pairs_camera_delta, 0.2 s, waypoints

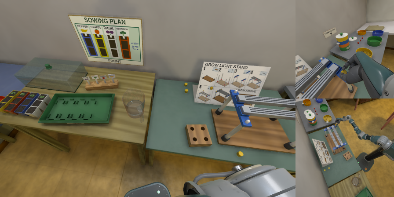R 770 120 495, -14 -16 98, 98 -16 11, 2, tips 15 33 125, 16 57 126, 6 43 74, -10 40 66, -22 39 59. Base. Head -15 52. Camera 737, 0 -61 -79

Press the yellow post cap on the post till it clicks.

grip=-2 thumb thumb_x=+0 thumb_y=+5 thumb_z=+0 index index_x=+1 index_y=-5 index_z=+0 middle middle_x=+0 middle_y=+0 middle_z=+0 ring ring_x=+0 ring_y=+0 ring_z=+0 little little_x=+0 little_y=+0 little_z=+0 | base forward=+0 left=+0 turn_left=+0.0
